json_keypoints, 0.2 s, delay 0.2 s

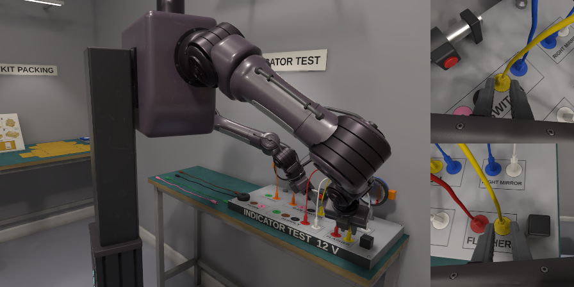R 539 -209 880, 55 28 -79, 44 -90 -2, 20. L 603 -16 881, 53 -31 -79, -50 -87 1, 20. Base. Camera -207 -771 1316, 45 87 -21, 89 -45 1
{"right": {"points": [472.9, -243.3, 974.3, 530.1, -191.4, 880.4, 547.4, -227.0, 879.5]}, "left": {"points": [539.8, 21.2, 975.8, 593.5, -33.3, 881.3, 613.4, 1.0, 881.1]}, "base": [0.0, 0.0, 0.000]}

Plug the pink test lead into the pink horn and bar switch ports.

{"right": {"points": [451.1, -255.0, 1046.4, 508.3, -203.2, 952.4, 525.5, -238.8, 951.6]}, "left": {"points": [516.6, 33.7, 1047.0, 570.3, -20.8, 952.5, 590.1, 13.4, 952.3]}, "base": [0.0, -0.1, 0.000]}
